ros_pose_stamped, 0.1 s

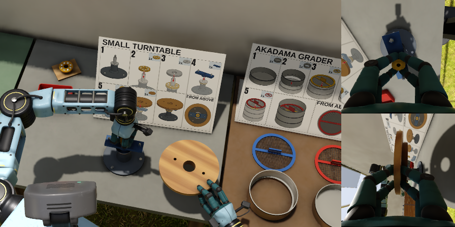R 482 -186 124, 43 90 11, 4 10 -99, 5, tips 19 -11 130, 19 10 130, -19 10 130, -19 -11 131. L 496 114 120, 0 0 -100, -100 -7 0, 0, tips 20 7 130, 19 -6 130, -19 -8 131, -19 10 130. Base. Camera -275 -353 1717, 50 21 -84, 49 -87 8
right_pose: {position: {x: 0.4825, y: -0.1857, z: 0.1244}, orientation: {x: -0.651, y: 0.151, z: -0.163, w: 0.726}}
right_gripper: {position: 0.0046}
right_thumb: {thumb_x: 0.0186, thumb_y: -0.0111, thumb_z: 0.1303}
right_index: {index_x: 0.0186, index_y: 0.0097, index_z: 0.1303}
right_middle: {middle_x: -0.0186, middle_y: 0.0098, middle_z: 0.1303}
right_ring: {ring_x: -0.0186, ring_y: -0.0108, ring_z: 0.1309}
left_pose: {position: {x: 0.4965, y: 0.1140, z: 0.1205}, orientation: {x: 0.732, y: -0.682, z: -0.001, w: 0.001}}
left_gripper: {position: 0.0000}
left_thumb: {thumb_x: 0.0195, thumb_y: 0.0070, thumb_z: 0.1300}
left_index: {index_x: 0.0186, index_y: -0.0063, index_z: 0.1303}
left_middle: {middle_x: -0.0186, middle_y: -0.0082, middle_z: 0.1307}
left_ring: {ring_x: -0.0186, ring_y: 0.0097, ring_z: 0.1300}
base: {forward: 0.0000, left: 0.0000, turn_left: 0.000}

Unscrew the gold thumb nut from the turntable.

right_pose: {position: {x: 0.4821, y: -0.1855, z: 0.1257}, orientation: {x: -0.647, y: 0.150, z: -0.164, w: 0.729}}
right_gripper: {position: 0.0000}
right_thumb: {thumb_x: 0.0186, thumb_y: 0.0206, thumb_z: 0.1097}
right_index: {index_x: 0.0186, index_y: -0.0333, index_z: 0.0933}
right_middle: {middle_x: -0.0186, middle_y: -0.0333, middle_z: 0.0927}
right_ring: {ring_x: -0.0186, ring_y: 0.0351, ring_z: 0.0819}
left_pose: {position: {x: 0.4962, y: 0.1138, z: 0.1220}, orientation: {x: 0.914, y: -0.406, z: -0.001, w: 0.001}}
left_thumb: {thumb_x: 0.0190, thumb_y: 0.0005, thumb_z: 0.1271}
left_index: {index_x: 0.0186, index_y: 0.0048, index_z: 0.1249}
left_middle: {middle_x: -0.0186, middle_y: 0.0047, middle_z: 0.1246}
left_ring: {ring_x: -0.0186, ring_y: -0.0001, ring_z: 0.1260}
base: {forward: -0.0001, left: 0.0001, turn_left: 0.000}
